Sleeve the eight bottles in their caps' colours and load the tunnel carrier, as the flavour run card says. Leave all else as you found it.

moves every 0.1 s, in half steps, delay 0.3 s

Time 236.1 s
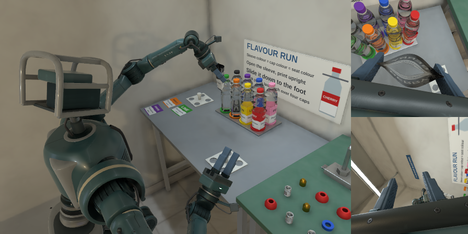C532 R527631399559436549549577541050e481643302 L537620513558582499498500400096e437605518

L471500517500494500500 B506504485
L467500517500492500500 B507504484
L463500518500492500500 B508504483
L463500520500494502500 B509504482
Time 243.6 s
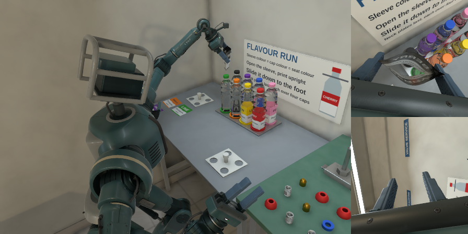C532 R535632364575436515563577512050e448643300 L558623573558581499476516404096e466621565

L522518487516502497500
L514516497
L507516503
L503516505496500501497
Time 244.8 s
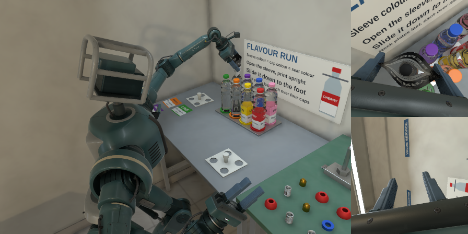C532 R535632364575436515563577512050e448643300 L568633570557582496472515405093e472622563

L502526502
L500532500500500502490
L498534500501500506500
L498534500502500510492
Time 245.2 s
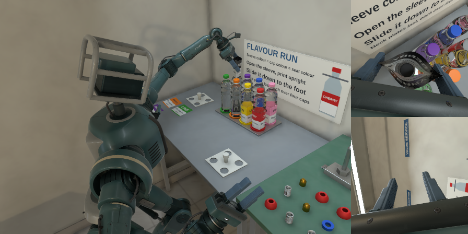C532 R535632364575436515563577512050e448643300 L569637572554583484472500404087e473623562

L498538500505500515500
L498538500507500521500
L496538501507500525500
L497538503510500527496
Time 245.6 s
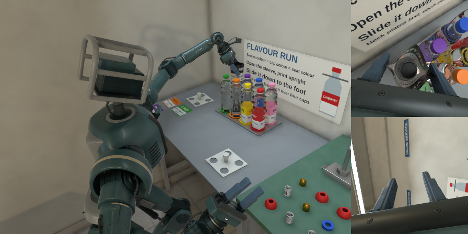C532 R535632364575436515563577512050e448643300 L569644572550585485472499404072e474624563

L497536503509500525500e535488480
L498534500506500519500
L498524500503500514500
L498516500502500508523
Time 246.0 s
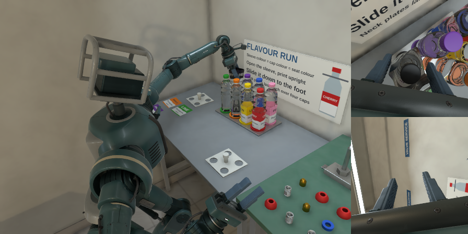C532 R535632364575436515563577512050e448643300 L568652572534593490472500404068e480623559

L498508500503500503500
hold
hold
hold
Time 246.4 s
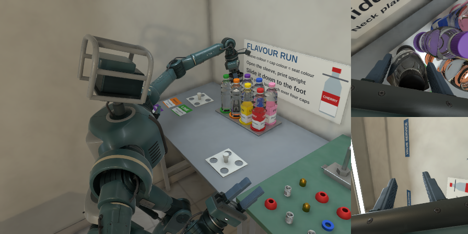C532 R535632364575436515563577512050e448643300 L567658572523597493472500404076e485622557

hold
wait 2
L500490500
L500478500
L502464500
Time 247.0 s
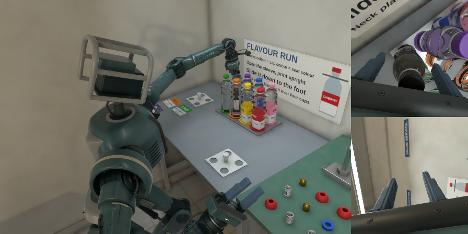C532 R535632364575436515563577512050e448643300 L567658572523597493471500404091e484622557

L502450500
L500434498500498500500
L497426497500496500520
L497430488500492500500
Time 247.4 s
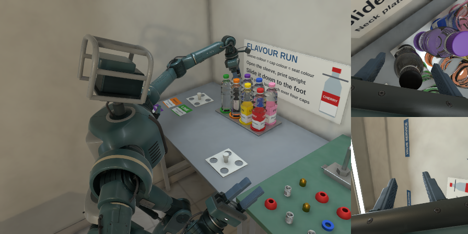C532 R535632364575436515563577512050e448643300 L568652572523597493472500404091e486619555

L495438477500486500500
L492454461500478500500
L489474451500474500500
L489492447500474500500
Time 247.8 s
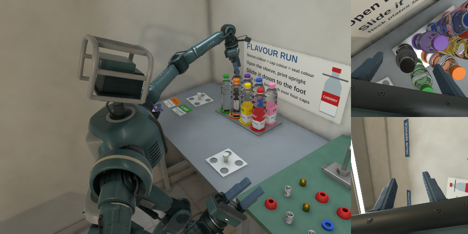C532 R535632364575436515563577512050e448643300 L567637570524597494476500403107e489612551

L489504449500476498500
L492508463500482498500
L495506477500488500500
L497504488
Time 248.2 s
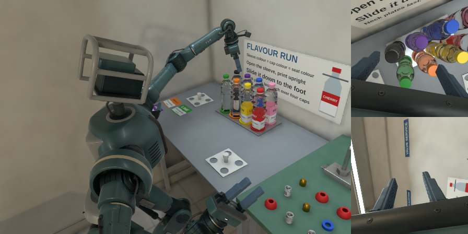C532 R535632364575436515563577512050e448643300 L565632560525597499495500400110e484613555

hold
hold
L500500500
B499500501
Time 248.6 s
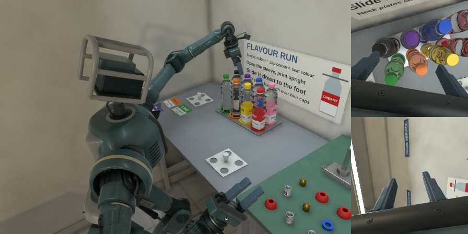C532 R535632364575436515563577512050e448643300 L564633555526597501502500400110e483614555

B495499509
B488496524
B480493540
B473490554
